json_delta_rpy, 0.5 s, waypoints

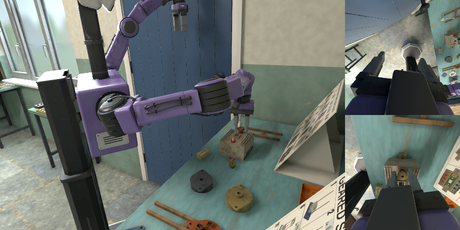R 579 -164 94, 0 0 -100, 76 -65 0, 32. L 509 300 503, 0 0 -100, 0 -100 0, 94. Base. Camera 25 -925 543, 29 88 -37, 94 -34 -8

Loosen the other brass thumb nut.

{"right": {"position": {"x": -0.5, "y": 0.3, "z": 0.1}, "rotation": {"roll": 0.3, "pitch": 0.3, "yaw": -72.2}}, "left": {"position": {"x": 0.0, "y": 0.1, "z": -0.1}}}
